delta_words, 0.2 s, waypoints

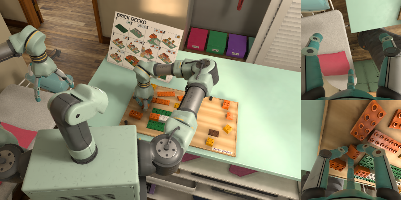R -18 942 774, 0 100 0, 94 0 -34, 30, tips 0 -17 146, 22 12 147, -23 13 147. L -410 735 702, 0 100 0, 100 0 7, 142, tips 0 82 147, 71 -41 147, -71 -41 147. Base. Camera 970, 1 76 65, 100 -2 0

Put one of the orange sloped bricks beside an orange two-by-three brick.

R right 0 tipaway 0 close 3t500505500i499500500m501500500 L right 0 B500500500
